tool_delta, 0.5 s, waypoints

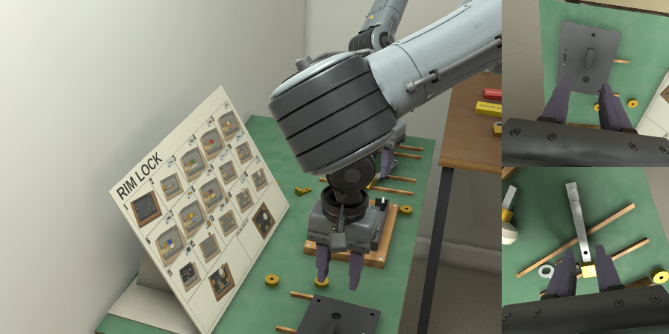R 273 789 1292, 0 100 0, 76 0 -65, 29. L 127 694 813, 0 100 0, -93 0 38, 40. Base. Camera 826, -1 52 86, 100 2 0

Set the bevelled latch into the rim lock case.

R500500516500500500471 L500500500500500499500 B500500500
